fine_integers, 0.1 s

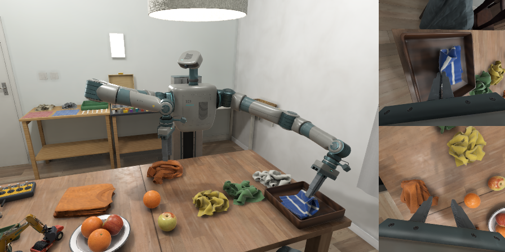R 429 -260 188, 0 0 -100, 87 -50 0, 60. L 764 354 50, 0 -49 -87, 0 -87 49, 4. Base. Camera 1499 -474 712, -91 28 -32, 29 96 0
42905,-26026,18841,27171,15741,-10,6024,76351,35370,5002,26257,-13,45,372,0,0,0

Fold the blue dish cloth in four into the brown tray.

42888,-26021,18835,27183,15750,-13,6023,76339,36158,3870,26169,-5,9,592,-17,5,0
